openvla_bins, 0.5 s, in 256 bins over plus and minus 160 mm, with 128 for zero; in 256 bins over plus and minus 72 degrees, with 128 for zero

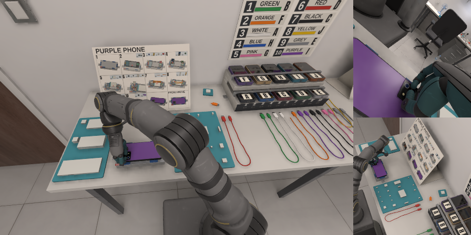R -188 148 575, 8 63 77, 3 77 -63, 0, tips 15 31 87, 16 49 88, 6 37 60. Base. Head -5 48. Camera 556, 0 -67 -74

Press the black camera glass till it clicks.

129 116 111 128 128 128 45 127 115 131 126 140 131 128 128 130 128 128 128 128 128
